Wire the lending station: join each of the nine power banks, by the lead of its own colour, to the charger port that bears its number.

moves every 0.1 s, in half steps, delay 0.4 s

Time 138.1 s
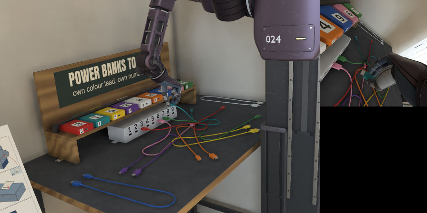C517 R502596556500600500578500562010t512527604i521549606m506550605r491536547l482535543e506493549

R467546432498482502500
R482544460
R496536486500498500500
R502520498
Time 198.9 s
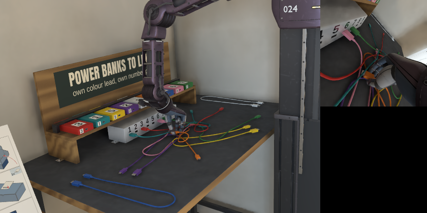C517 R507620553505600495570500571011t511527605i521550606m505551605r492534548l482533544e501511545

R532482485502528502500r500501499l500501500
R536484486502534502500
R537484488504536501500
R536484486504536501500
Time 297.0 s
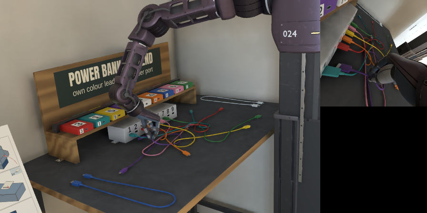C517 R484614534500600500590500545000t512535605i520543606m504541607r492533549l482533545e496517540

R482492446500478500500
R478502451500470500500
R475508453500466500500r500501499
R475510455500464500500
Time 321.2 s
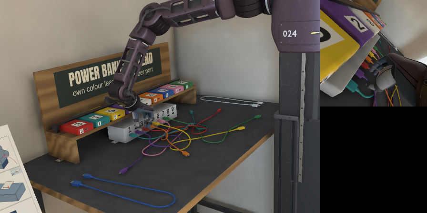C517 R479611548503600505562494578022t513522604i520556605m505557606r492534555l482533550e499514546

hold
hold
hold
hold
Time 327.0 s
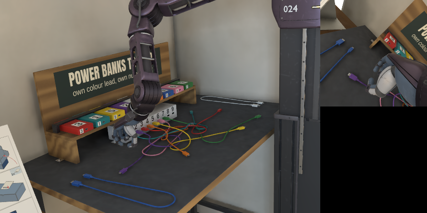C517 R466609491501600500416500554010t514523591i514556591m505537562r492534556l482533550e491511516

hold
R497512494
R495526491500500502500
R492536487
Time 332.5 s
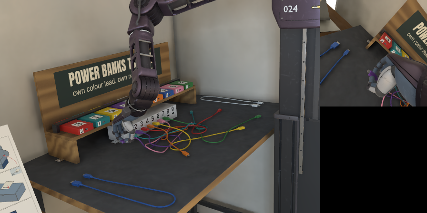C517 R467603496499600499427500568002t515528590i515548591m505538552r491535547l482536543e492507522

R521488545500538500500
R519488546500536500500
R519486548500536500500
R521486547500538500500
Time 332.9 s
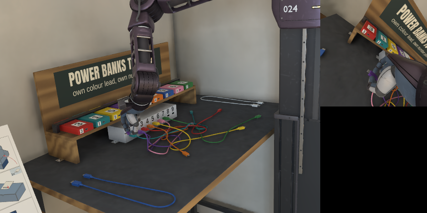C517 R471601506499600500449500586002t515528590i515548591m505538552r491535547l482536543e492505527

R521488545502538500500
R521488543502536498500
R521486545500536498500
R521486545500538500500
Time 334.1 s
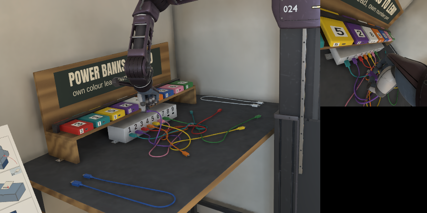C517 R483593536500600500529500596002t515528590i515548591m505538552r491535547l482536543e499497548

R513532530500526498500
R509538517500514500500
R503534504
R502518498
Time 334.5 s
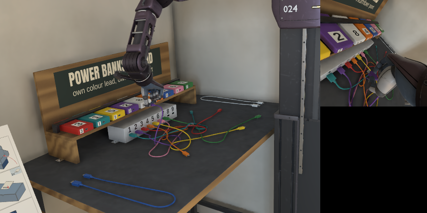C517 R487591545500600500554500584002t515528590i515548591m505538552r491535547l482536543e502495552

hold
hold
R502500500
hold
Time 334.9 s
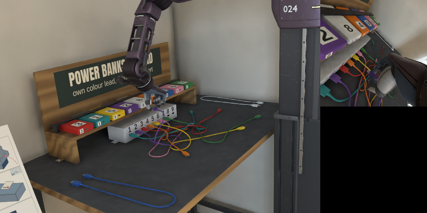C517 R488599548500600500561500579002t515528590i515548591m505538552r491535547l482536543e500498549

hold
hold
R502498498
hold
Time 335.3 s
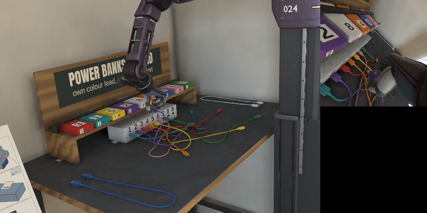C517 R488599549500600500561500579002t515528590i515548591m505538552r491535547l482536543e500498549

R498498500
R489500508504500501500
R475502520509500503500
R458506533515498504500
R451506538517496503500
R453506536
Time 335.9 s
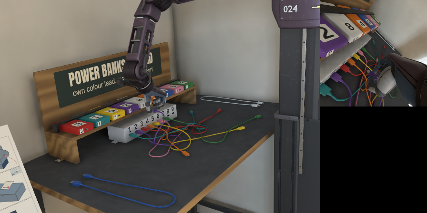C517 R488599549500600500561500579002t515528590i515548591m505538552r491535547l482536543e500498548

R462504528504498501500
R475502520
R486498512
R495498505
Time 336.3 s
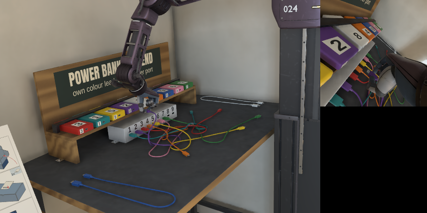C517 R479601556498599510560493580002t515528590i515548591m505538552r491535547l482536543e498502543

hold
R502498498
R502498498
hold
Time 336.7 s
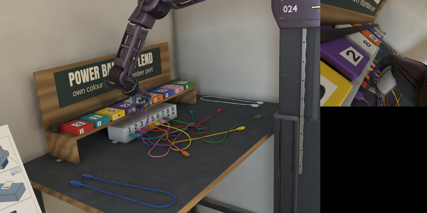C517 R473601561498599511560493580002t515528590i515548591m505538552r491535547l482536543e497504542

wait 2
R498498500
R494498503
R495498505
R495498505
R495498505
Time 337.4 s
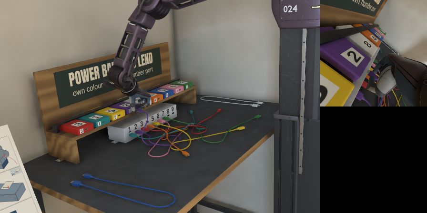C517 R473601561497599511560493580002t515528590i515548591m505538552r491535547l482536543e497504542

R494498503
hold
hold
R500500500
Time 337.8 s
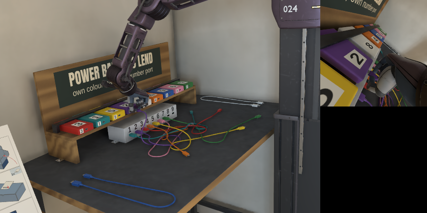C517 R471601562498599511560493580002t515528590i515548591m505538552r491535547l482536543e497505541

hold
hold
R500498500
R500498500505500503500t502512495i503487492r500501500
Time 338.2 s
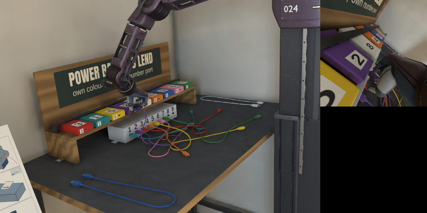C517 R471601562497599511560493580002t514528590i515549591m505538552r491535547l482536543e497505541

R498498502512500514500t502516492i504483489
R496498501517500522500i504483488
R494498501516500522500t503518490i504482487
R494498501511500517500
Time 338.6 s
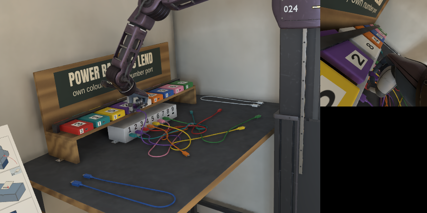C517 R471601562497599512560492580002t514528590i515549591m505538552r491535547l482536543e497505541

R496498503
R497498505
R496498503
R494498499
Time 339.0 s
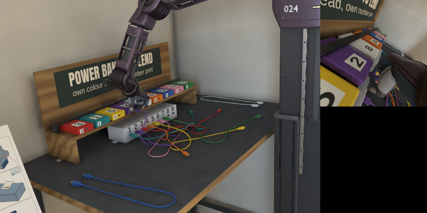C517 R470601563483596522561493579002t513528590i515548592m505538552r491536547l482536543e497504541

R496498499
R496498501
hold
hold
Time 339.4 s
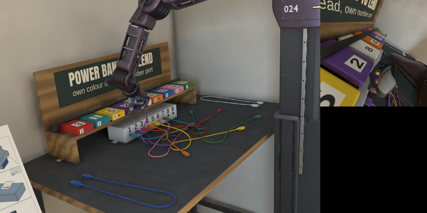C517 R470601563482596522561493579002t512529590i516549592m505538552r491536547l482536543e497504541

hold
hold
hold
hold
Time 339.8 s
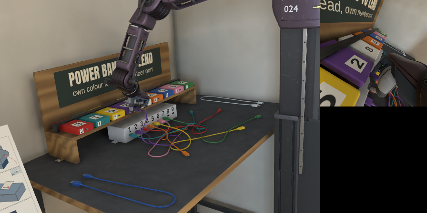C517 R470601563482596522561493579002t513529590i516549592m505538552r491536547l482536543e497504541

R496500499
hold
R494500499t505517490
R492500499
hold
R494500499
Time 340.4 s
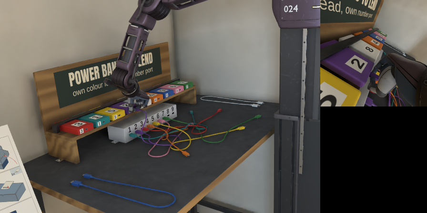C517 R470601564482596522561493579002t513529590i516549592m505538552r491536547l482536543e497505541

hold
hold
R496500501t502509496i502490494
Rt500501500i500499500
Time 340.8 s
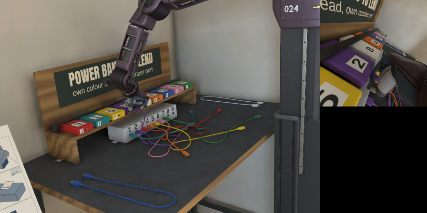C517 R469601563482596522561493579002t514528590i515549592m505538552r491536547l482536543e497505541

R498500502t500498500i500502500
Rt500495500i499504500
R502500500t500493500i499507499m500499502r500500501l500500501
R506498497t501495500i499508499m500499506r500499504l501498504
R508492497t501498500i499507499m500498506r500499503l500499503
R507488495t501501500i499502500m500499506r500498505l501498504
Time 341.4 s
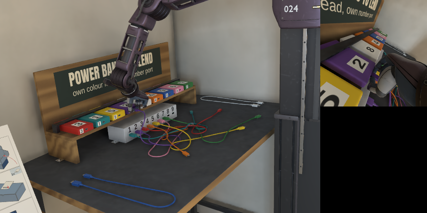C517 R469601564482596522561493579005t513526590i516550592m505538552r491536547l482536543e497505541

R511486492496500499500i499499500m500500505r500499504l500500503
R516488485491500495500r500499504
R523486480487502494500i500498500r500500502l500500501
R529484477485502492500r500500502l500500501
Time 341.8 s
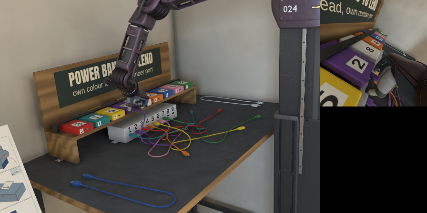C517 R470600564482596523561493579012t514522590i514558591m505536559r492535551l482534546e497504542

R527486480485502494500r500500501
R522490483489500496500
R512494488493500497500l500499501
hold
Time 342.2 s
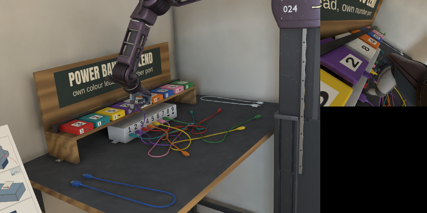C517 R474597560486598514561497579010t514523590i514556591m505536562r492534555l482534549e499499547

hold
Rl501500500
R504498497
R511492492497500496500
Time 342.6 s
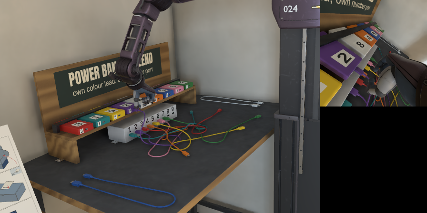C517 R477596557489599509561500579010t514523590i514556591m505536562r492534555l482533550e500497549

R520486485495500493500
R533478475492500489500
R542472467490500487500
R536474472490500489500
R525482480493500491500
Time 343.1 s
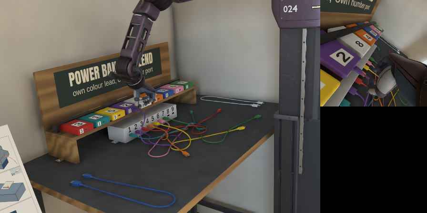C517 R479595556491599507561500579010t514523590i514556591m505536562r492534555l482533550e501496550

R513492490
R505498495
hold
hold
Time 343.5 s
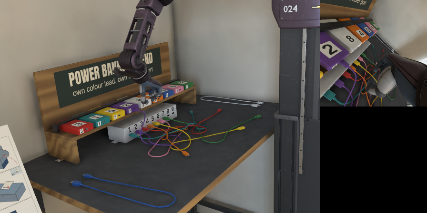C517 R486590550499600500561500579010t514523590i514556591m505536562r492534555l482533550e504493554

B499500500
B491500500
B478501500
B467502500
B466501499
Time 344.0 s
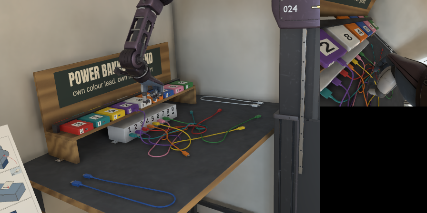C517 R486590550500600500561500579010t514523590i514556591m505536562r492534555l482533550e504493555

B475501499
hold
hold
hold
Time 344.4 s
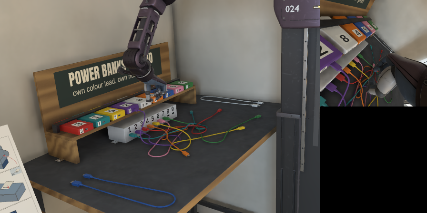C517 R492590558500600500561500579010t514523590i514556591m505536562r492534555l482533550e511493564

hold
hold
hold
hold
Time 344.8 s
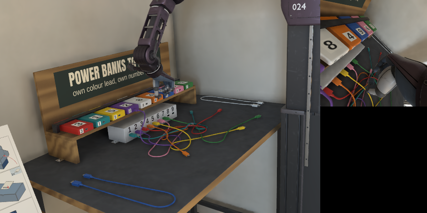C517 R495590561500600500561500579010t514523590i514556591m505536562r492534555l482533550e512493565

hold
hold
hold
hold
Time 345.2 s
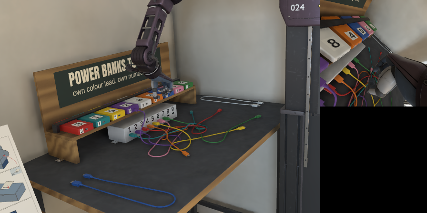C517 R496590562500600500561500579010t514523590i514556591m505536562r492534555l482533550e513493566

hold
Re503504506
R502498498e508510511
Re510514515
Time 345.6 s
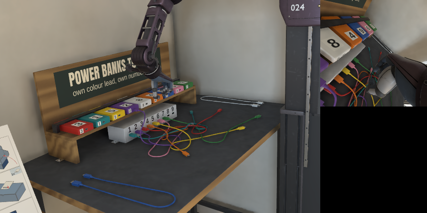C517 R495590561500600500561500579010t514523590i514556591m505536562r492534555l482533550e513493566

R502496498e512516514
Re513518516
Re515520516
Re512518510
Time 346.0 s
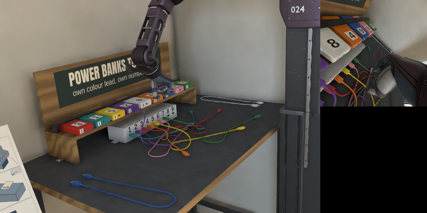C517 R495590561500600500561500579010t514523590i514556591m505536562r492534555l482533550e514495568

R502500498e507512505
Re502506500
hold
R500500498e500502498
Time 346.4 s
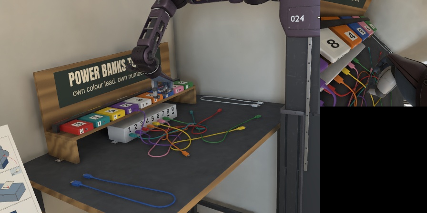C517 R495590561500600500561500579010t514523590i514556591m505536562r492534555l482533550e517498571

hold
hold
hold
hold
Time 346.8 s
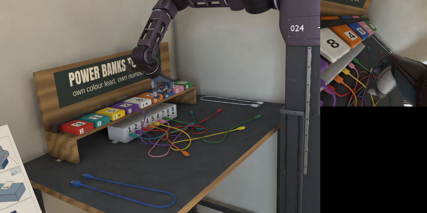C517 R495590561500600500561500579010t514523590i514556591m505536562r492534555l482533550e517499571

R511500506500506500500
R523500515500514500500
R535500527500522500500e507474503
R544500536500530500500e509466503
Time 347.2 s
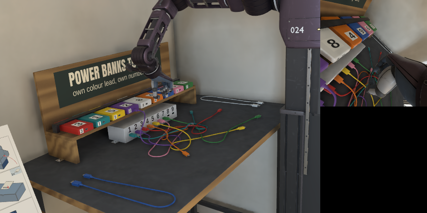C517 R495590561500600500561500579010t514523590i514556591m505536562r492534555l482533550e517499571

R553498540500534500500e516468510
R555498544500538500500e521474515
R558498546500538500500
R558500546500538500500
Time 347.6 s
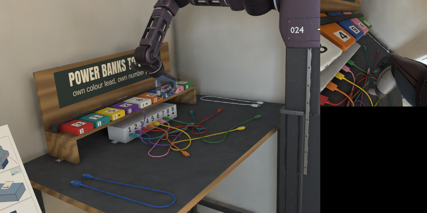C517 R502590567500600500573500569010t514523590i514556591m505536562r492534555l482533550e519494572

R555500544500538498500
R555498544500538498500
R555498544502538500500
R557498544502538500500
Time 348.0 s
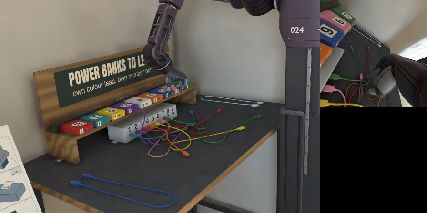C517 R514590577499600500589501546010t514523590i514556591m505536562r492534555l482533550e524488576

R557500544500538500500
R556500546500538500500e532500523
R555500544500538500500e536504527
R557498544500538498500
